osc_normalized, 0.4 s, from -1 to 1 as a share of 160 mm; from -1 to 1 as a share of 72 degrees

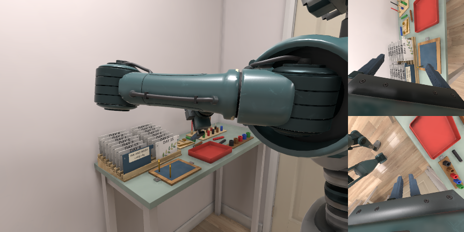R 379 -296 219, 0 -1 -100, 88 -47 1, 17. L 467 -8 245, 74 -38 -56, -50 26 -83, 110. Base. Camera -43 572 452, 70 -67 -23, -69 -72 -1

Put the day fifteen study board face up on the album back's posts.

[0.000, 0.000, 0.000, 0.000, 0.000, 0.000, 0.70, 0.000, 0.000, 0.000, 0.000, 0.000, 0.000, -1.00, 0.610, -0.099, 0.188]
